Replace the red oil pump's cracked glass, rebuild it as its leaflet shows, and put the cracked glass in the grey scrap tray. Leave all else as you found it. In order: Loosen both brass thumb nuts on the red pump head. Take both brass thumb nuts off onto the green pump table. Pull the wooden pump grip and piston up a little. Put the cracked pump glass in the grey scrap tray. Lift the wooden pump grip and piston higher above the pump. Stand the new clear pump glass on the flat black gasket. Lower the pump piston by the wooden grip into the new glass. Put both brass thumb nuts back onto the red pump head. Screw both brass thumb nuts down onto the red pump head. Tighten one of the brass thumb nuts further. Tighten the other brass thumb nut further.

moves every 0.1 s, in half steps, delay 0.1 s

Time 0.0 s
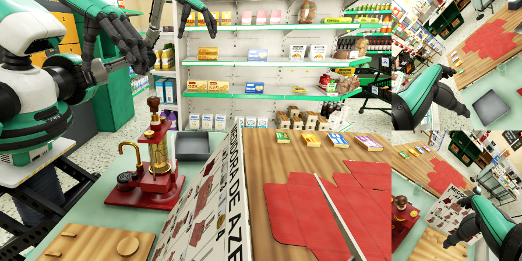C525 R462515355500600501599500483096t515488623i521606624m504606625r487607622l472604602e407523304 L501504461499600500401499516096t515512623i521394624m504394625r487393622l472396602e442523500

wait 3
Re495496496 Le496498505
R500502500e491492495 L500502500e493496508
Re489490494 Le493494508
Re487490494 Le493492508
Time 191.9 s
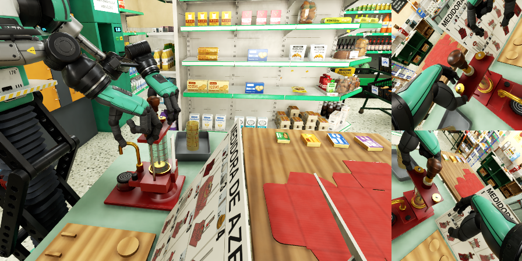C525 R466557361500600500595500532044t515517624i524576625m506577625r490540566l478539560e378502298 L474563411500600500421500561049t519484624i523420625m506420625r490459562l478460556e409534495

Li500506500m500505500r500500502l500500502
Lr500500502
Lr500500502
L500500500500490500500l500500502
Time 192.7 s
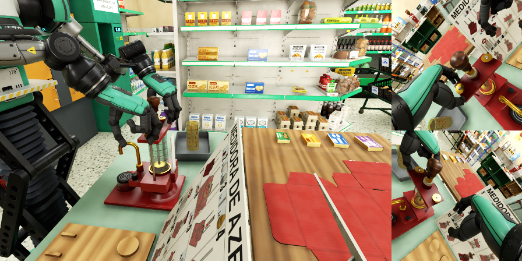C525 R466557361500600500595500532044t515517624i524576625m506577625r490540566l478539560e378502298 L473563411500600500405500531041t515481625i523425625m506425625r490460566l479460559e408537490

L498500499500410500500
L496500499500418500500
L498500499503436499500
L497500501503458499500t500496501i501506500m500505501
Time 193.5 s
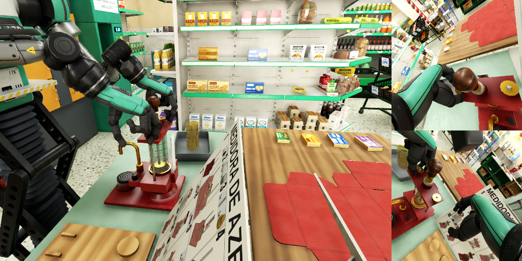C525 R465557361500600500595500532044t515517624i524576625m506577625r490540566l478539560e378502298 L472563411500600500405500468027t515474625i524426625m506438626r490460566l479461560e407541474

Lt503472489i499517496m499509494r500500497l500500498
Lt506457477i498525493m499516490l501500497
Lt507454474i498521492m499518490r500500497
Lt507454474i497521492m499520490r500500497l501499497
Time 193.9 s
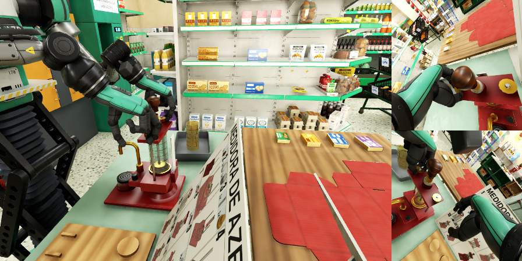C525 R465557361501600500595500532044t515517624i524576625m506577625r490540566l478539560e378502298 L471563411500600500405500468016t515469624i524436624m506440623r490460563l479461557e407541474

Lr500500497
L508498502500508500500r500500497l500500498
L508498501500522500500t507454473r500500497l500500498
L509500499500536500500
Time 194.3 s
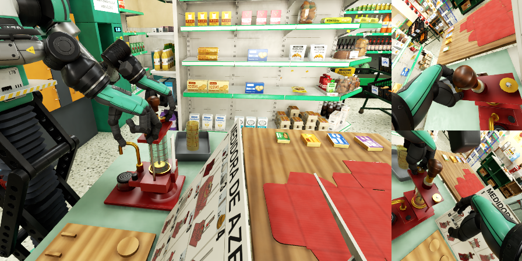C525 R465557361500600500595500532044t515517624i524576625m506577625r490540566l478539560e378502298 L472563411499600501403500474016t517470624i524437624m508441623r490460560l479461554e407541476

L509500499498544499500t505453472m497518491r500499497l500499498e504490546
L509498497499550497500
L509498497501552498500i497522491m499515492l500499498
L511498497501552498500i498525490m503504498r500499499
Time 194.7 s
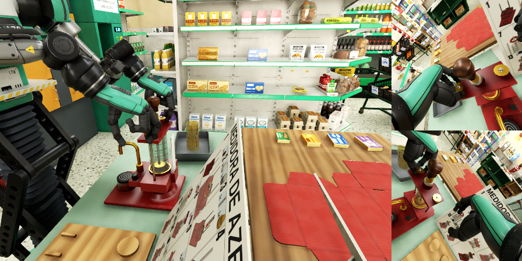C525 R465557361501600500595499532044t515517624i524576625m506577625r490540566l478539560e378502298 L472563412500600501400500507010t522468624i522434625m503453618r490459557l478459552e408539485

L511498497498552499500t499455473i498527489m502499501l500499499
L512498496498554499500t496455473m502497502r500499499
L511498493498554499500
L513498492498550499500t491456474i504528488r499499499
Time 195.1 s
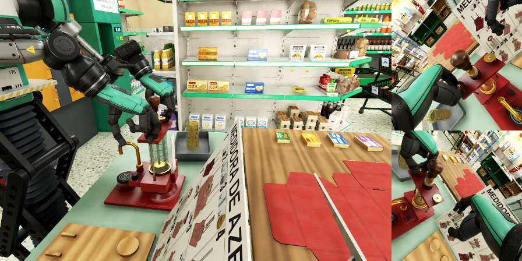C525 R465557362501600500595500532044t515517624i524576625m506577625r490540566l478539560e378502298 L472563412500600501409499542007t528466623i515434624m505454618r490458556l478459551e408536493

L511496491498542499500t489457474i505528487m501495503r499498499
L509496490498530499500t486457474i503529487
L508498490498518499500i499529487m500495503r500499500
Lt485458475i499528488m501493504
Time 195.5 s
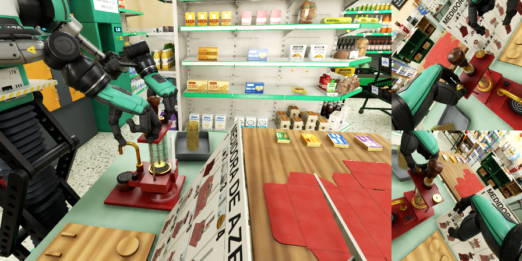C525 R465557361500600500595500532044t515517624i524576625m506577625r490540566l478539560e378502298 L473563412500600500420500560008t529467623i521433625m505454618r490457556l478458551e409534496

Lm501491505
Li501529487
Lt495477491i505518494m500496502
Lt499500500i500500501m500501500
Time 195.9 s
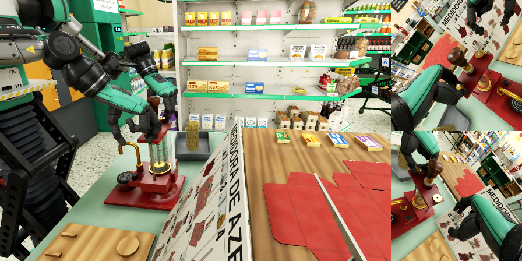C525 R465557361501600500595500532044t515517624i524576625m506577625r490540566l478539560e378502298 L473563412500600500420500560008t530467623i526434625m505454619r490457556l478458551e409534496

Lt500501500i493498500m500499500
Lt499501500i496497500m500497501
Lt498499499i499497500m500495501
Lt498499499i499496500m500494501
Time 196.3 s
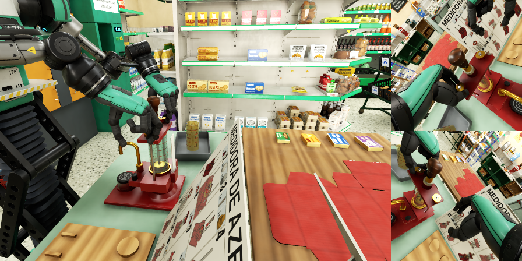C525 R466557361500600500595500532044t515517624i524576625m506577625r490540566l478539560e378502298 L474563412500600500420500560014t532472623i518431625m505455618r490457556l478458551e409534496

Lt492507500i500490500m500478505r500502503l500501503
Lt489511501i502486500m501471507r500501503
Lt487512501i502490500m501467506r500502506l501502506
Lt488506500i503497500m501485503
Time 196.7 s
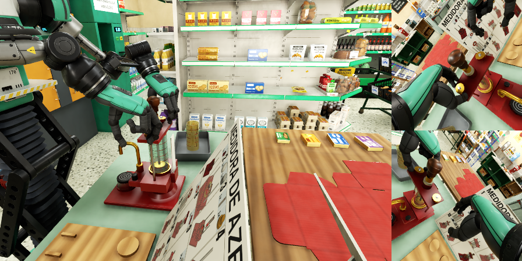C525 R466557361500600500595500532044t515517624i524576625m506577625r490540566l478539560e378502298 L474563411500600500421500561044t521482624i520418625m506426624r490458560l478460554e409534495

L499500502500490500500t494500500i503502500m501498501l500500503
L499500502500474500500t497497501i503504501m500505501r500500502l500500502
L497500501500452500500i502504500r500500502
L496498499502434501500i501504500m500502500r500500502
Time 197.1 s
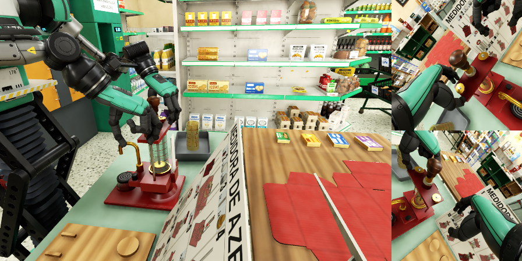C525 R466557361500600500595500532044t515517624i524576625m506577625r490540566l478539560e378502298 L474563411500600500411500545043t515482625i523421625m506425625r490459564l478461558e408536493

L494500498502422501500i500504500r500500502l501500501
L497500497501418498500
L498500499501426498500i500502500e504512438
L498500499502442501500t501500499r500501501
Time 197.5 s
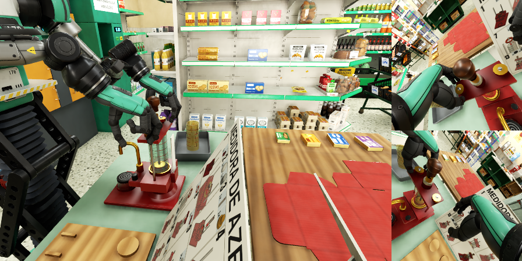C525 R466557361500600500595500532044t515517624i524576625m506577625r490540566l478539560e378502298 L473563411500600499400500493040t514481625i523425625m506425625r490459565l479461559e407540481

L498500499502462501500t501494499i500505500m500505500
Lt500488500i500510500m500511500
Li500512500m500512500
Lt500496500i500512500m500512500
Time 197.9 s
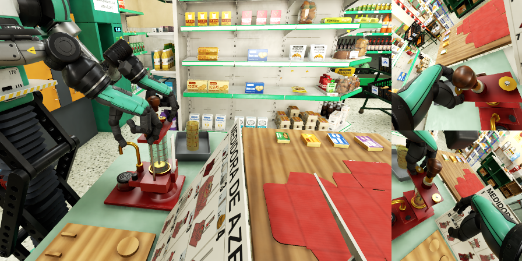C525 R466557361500600500595500532044t515517624i524576625m506577625r490540566l478539560e378502298 L472563411500600500403500476025t515475625i524434625m506435625r490460566l479461559e408540476

Lt501495498i500500499m500500499
Lt502479492i499506497m500504496r500499498l500500498
L502502501500500500500t504461482i497514493m499512492r500500497
Lt506453474i497521491m499518490r500500497l500500497
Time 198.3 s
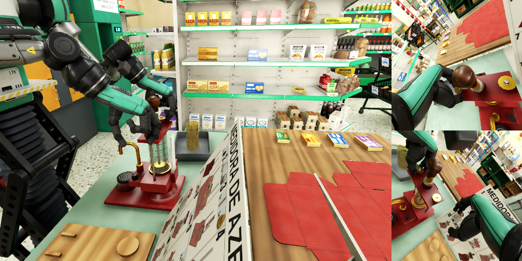C525 R465557361500600500595500532044t515517624i524576625m506577625r490540566l478539560e378502298 L472563411500600500403500476018t515471623i523437624m506440623r490460564l479461558e408540476

Lt507455476i497521491m499516492r500500497
Lt508454475i497524490m499519491r500500497l501499498
L506498502500508500500t508454474r500500497l501499498
L506498502500524500500m500517492r500500497l501499498
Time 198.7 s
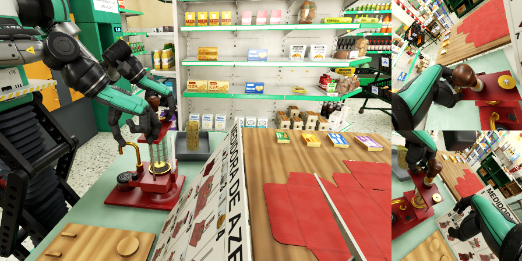C525 R465557361501600500595500532044t515517624i524576625m506577625r490540566l478539560e378502298 L472563411499600500403499478011t515470623i531440624m502448620r490460561l479460555e408540477

L508498501501540498500t507454473i489522490m503508496l500500498
L512498502501552498500r500499497l500500498
L513498500498556499500t505457475i487522489l500500498
L512498496498558499500t502458477m501506497l500499498
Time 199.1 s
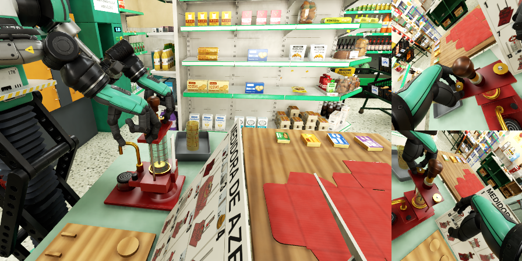C525 R465556362501600500595499532044t515517624i524576625m506577625r490540566l478539560e378502298 L472563412500600501400500510009t522468623i533438624m505449621r490459558l479460552e407539485

L511498493498558499500t498461479i487522490m500503498r500499499
L511498493501560498500t495463481i488522490m500500499e512476542
L511498493501556498500t493464483i490522491m500498500r499499499
L511498493501548498500t491466483i493523491m501497500r499499499
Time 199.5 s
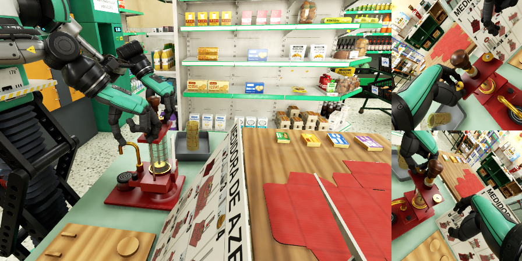C525 R465557362501600500595500532044t515517624i524576625m506577625r490540566l478539560e378502298 L472563412500600500412500547009t527467623i526434625m505452620r490458557l478459551e408535494

L511496493500534500500t490464481i494525491m501497500
L509496492502518501500t488463480r500499499
Lt486464481m501495501
hold
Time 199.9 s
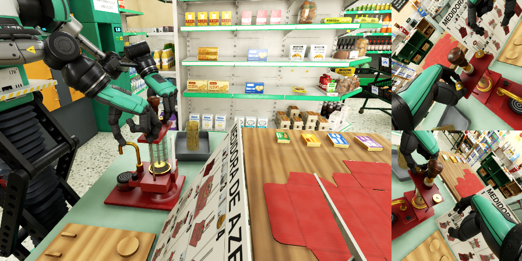C525 R465557361501600500595500532044t515517624i524576625m506577625r490540566l478539560e378502298 L472563412500600500420500560008t529466622i525434625m505453620r490457556l478459551e409534496

Lt484464481
R503494497 Lt492481493i497513496m500497500
R503480497 Lt501500500i500501500m500500499
R497464491500502500500t500494500i500506500m500506500 L507488492t500501500i500499500m500499500
R486454485500506500500t500488500i500512500m500512500 L504472493t499501500i500498500m500497501
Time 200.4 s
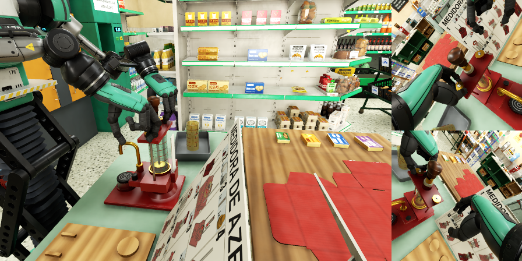C525 R465554361501600500595499532044t515517624i524576625m506577625r490540566l478539560e378501297 L473563412500600500420500560010t531468623i525433625m505454619r490457556l478459551e409534496

R467446472500512500500t500483500i500516500m500516500 L499454504t498498499i500499500
R445444457499518502500i500512500m500512500 L492444525501496498500t498497499i500498500
R433448448499522502500m500507500 L484444556500492500500t495506500i500493500m500487502r500502502l500501502
R433454453499522502500 L476446585500486500500t491513502i499488500m500478504r500501504l500501503
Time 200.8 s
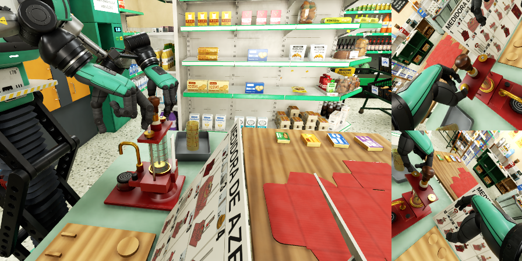C525 R457543354501600500598500522077t515501624i524593625m506593625r490540566l478539560e367494292 L473555415500600500419500559012t530468622i525431625m505451620r490457556l478459551e410531500

R447464462499518502500 L475446603500484500500t489517502i499484500m501473504r500503505l501503504
R464476474501512503500 L475446610499482502500t491518501i499483500m501475502r500501506l501501505
R480486483501508503500 L476450604501484503500t494518500i499482500m501478501
L476454593501486503500t497516500i499486500m501483500r500499503l500500503
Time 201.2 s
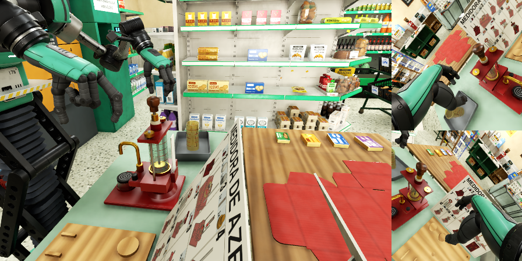C525 R447536347500600500599500511080t515499624i524594625m507594625r490540566l478539560e358489289 L468543436501600499413501549057t518488624i524412625m506419625r490460562l479461556e402525516

R499498497 L480464573501488503500t498510500i500493500r500500502
L487474553502490501500i500499500r500500502l500500502
L492484531i500503500
Li500504500r500500501
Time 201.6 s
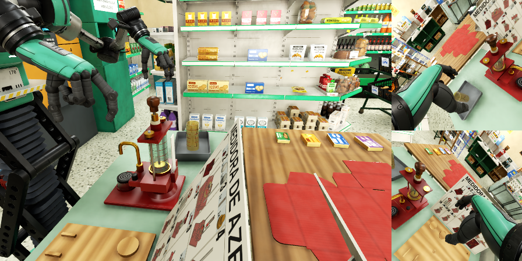C525 R447536347500600500600500510080t515499624i524594625m507594625r490540566l478539560e358489289 L464537449501600500409501542081t515501624i524402625m507406625r490460565l479461559e396519525

hold
L500500500
hold
hold
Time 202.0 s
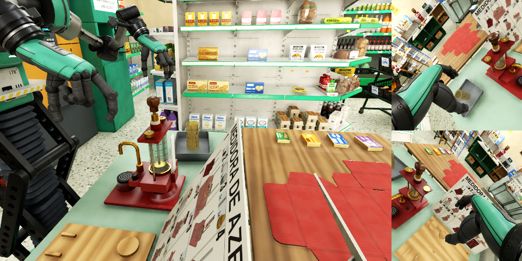C525 R447536347499600500600501510080t515499624i524594625m507594625r490540566l478539560e358489289 L464536450500600501409500541080t515501624i524406625m507406625r490460566l479461560e396518525

hold
hold
hold
hold
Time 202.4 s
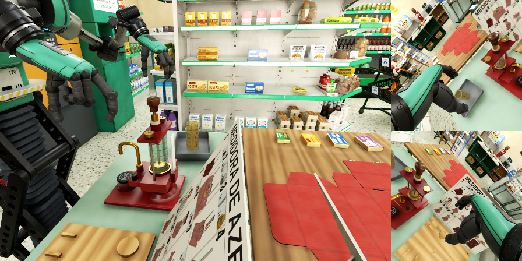C525 R447536347500600500600500510080t515499624i524594625m507594625r490540566l478539560e358489289 L464536450500600501409500541080t515501624i524406625m507406625r490460566l479461560e396518525

hold
hold
hold
hold
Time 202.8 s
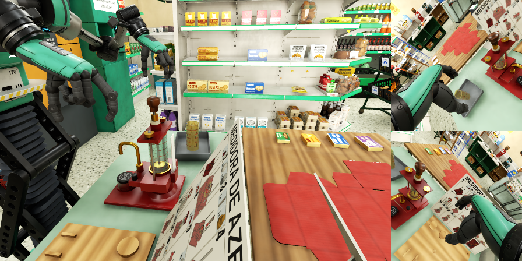C525 R447536347499600500600501510080t515499624i524594625m507594625r490540566l478539560e358489289 L464536450500600501409500541080t515501624i524406625m507406625r490460566l479461560e396518525

done
